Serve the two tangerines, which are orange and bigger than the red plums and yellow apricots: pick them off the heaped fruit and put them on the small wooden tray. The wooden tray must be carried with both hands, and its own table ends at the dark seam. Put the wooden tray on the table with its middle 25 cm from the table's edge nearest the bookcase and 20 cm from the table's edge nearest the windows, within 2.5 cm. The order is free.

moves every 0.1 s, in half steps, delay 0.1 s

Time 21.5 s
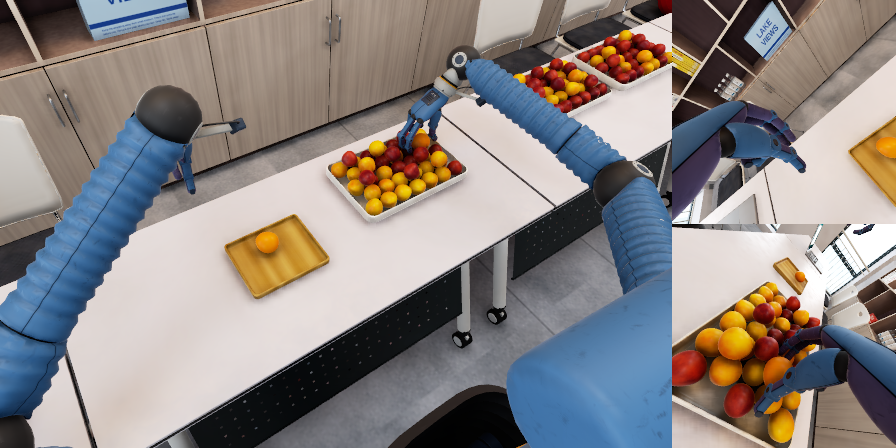C550 R568715505500600500414500449079t515495642i524589643m506588642r491531570e664678429 L435658407500600500555500416029t515481644i524436642m507436642r491469571e398658286

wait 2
Rt500503501i500497500m500496500
Rt500507502i500494500m500493500
Rt500510502i500491500m500490500
Rt500511502i500489500m500490500
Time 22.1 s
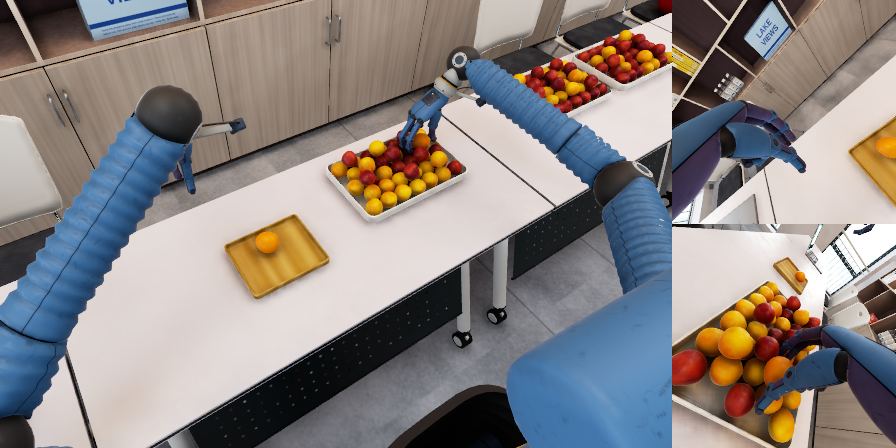C550 R568715505500600500414500449070t515499643i524584643m506583642r491531570e664678429 L435658407500600500555500416029t515481644i524436642m507436642r491469571e398658286

Rt500497499i500489500m500489500
Ri500489500m500500499
Rt500505501i500500499m500498499
Rt500519503i499500499m500497498r500501497
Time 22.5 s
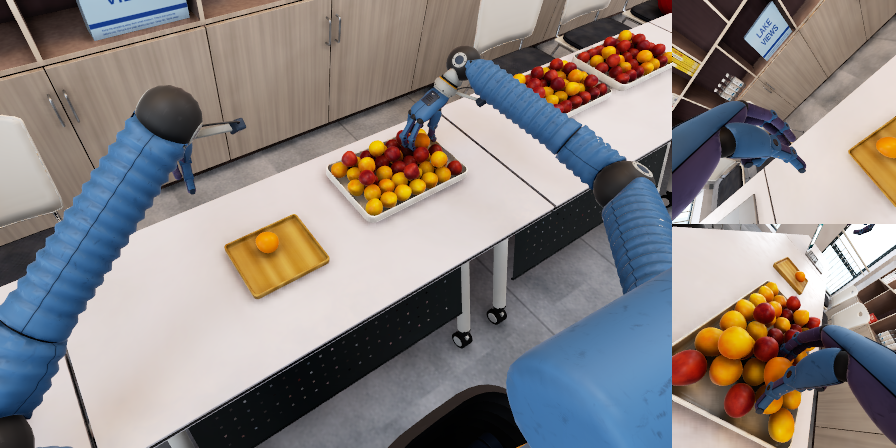C550 R568715505500600500414500449061t515498642i524572643m506576642r491531570e664678429 L435658407500600500555500416029t515481644i524436642m507436642r491469571e398658286

Rt501528503i499497498m500491497r500500496
Rt501522502i499492498m500489497r500500496
Rt501519502i499488498m500485496r500501496
Rt500516501i499487497m500484496r500501496
